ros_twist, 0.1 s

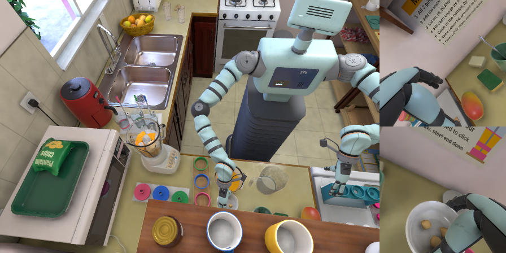R 615 -259 1025, 8 26 -96, 96 -29 0, 81, tips 13 -15 101, 18 93 102, 3 88 105. L 525 110 1221, 0 0 -100, -100 0 0, 81, tips 13 10 103, 18 -89 104, 3 -90 105. Base. Camera 813 -363 2026, -51 -10 -85, -13 99 -5

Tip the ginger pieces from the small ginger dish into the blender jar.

right_twist: {linear: {x: -0.064, y: -0.191, z: 0.193}, angular: {x: 0.00, y: 0.00, z: -0.26}}
right_gripper: {position: 0.078}
right_thumb: {thumb_x: 0.000, thumb_y: 0.000, thumb_z: 0.000}
right_index: {index_x: 0.000, index_y: 0.000, index_z: 0.000}
right_middle: {middle_x: 0.000, middle_y: 0.000, middle_z: 0.000}
left_twist: {linear: {x: 0.000, y: 0.000, z: 0.000}, angular: {x: 0.00, y: 0.00, z: 0.00}}
left_gripper: {position: 0.081}
left_thumb: {thumb_x: 0.000, thumb_y: 0.000, thumb_z: 0.000}
left_index: {index_x: 0.000, index_y: 0.000, index_z: 0.000}
left_middle: {middle_x: 0.000, middle_y: 0.000, middle_z: 0.000}
cmd_vel: {linear: {x: 0.000, y: 0.000}, angular: {z: 0.00}}
